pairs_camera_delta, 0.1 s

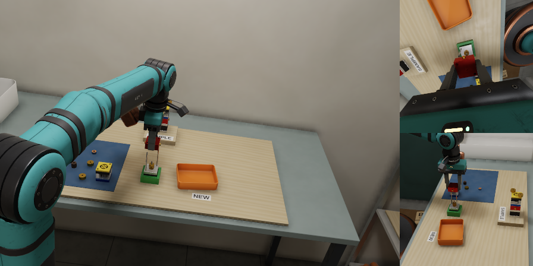R -145 27 1193, -13 83 54, -5 53 -84, 42. Camera 1652, 13 -84 -53

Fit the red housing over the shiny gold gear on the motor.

position x=+2 y=+8 z=+3 rotation rx=-0.1 ry=+0.1 rz=-0.2 grip=-10
